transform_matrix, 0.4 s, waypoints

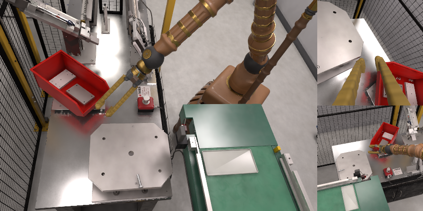R 404 899 180, 22 68 -70, 81 28 52, 34. Camera -67 1309 1120, 26 -52 -81, -77 -62 14
matrix: -0.545 0.810 0.219 0.404 0.683 0.277 0.676 0.899 0.487 0.518 -0.704 0.180; gripper: 0.034

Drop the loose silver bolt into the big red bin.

matrix: -0.600 0.768 -0.222 0.262 0.527 0.589 0.612 0.944 0.601 0.250 -0.759 0.180
